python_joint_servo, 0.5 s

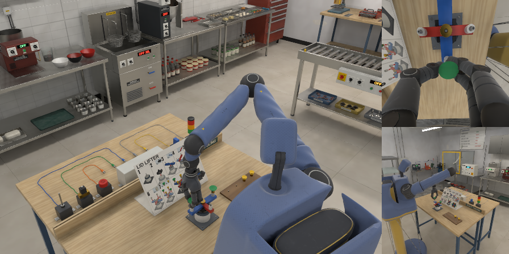R joints 114 15 -108 129 -67 10 17, 520 42 170, 1 0 -100, -100 -9 -1, 3, tips 0 -12 175, 15 13 177, -15 13 177. Torso joints 729. Base. Camera -508 672 1372, 72 -44 -53, -53 -85 -1
arm.servo_j([1.987, 0.268, -1.889, 2.251, -1.173, 0.175, 0.296])
arm.gripper.move(0.003)
arm.move_thumb(0.000, -0.012, 0.175)
arm.move_index(0.015, 0.013, 0.177)
arm.move_middle(-0.015, 0.013, 0.177)
torso.move(0.729)
base.move(0.000, 0.000, 0.000)

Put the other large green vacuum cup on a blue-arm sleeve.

arm.servo_j([1.965, 0.269, -1.896, 2.202, -1.175, 0.251, 0.247])
arm.gripper.move(0.000)
arm.move_thumb(0.000, -0.003, 0.171)
arm.move_index(0.015, 0.006, 0.174)
arm.move_middle(-0.015, 0.006, 0.174)
